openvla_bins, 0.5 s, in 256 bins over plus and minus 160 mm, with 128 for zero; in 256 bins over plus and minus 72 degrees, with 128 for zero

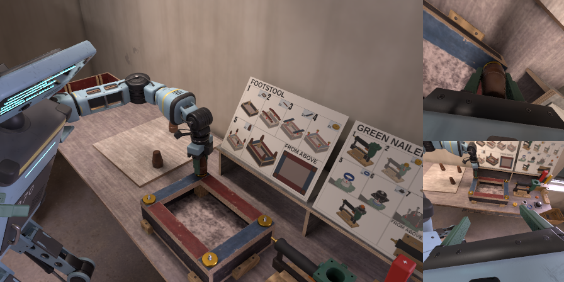R -390 121 661, 64 17 75, 75 8 -66, 110. L -40 99 1303, 1 84 54, 47 -48 74, 47. Base. Camera 923, -1 -84 -54

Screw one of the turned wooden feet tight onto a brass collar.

128 128 128 128 128 128 255 128 128 128 127 125 127 144 128 128 128
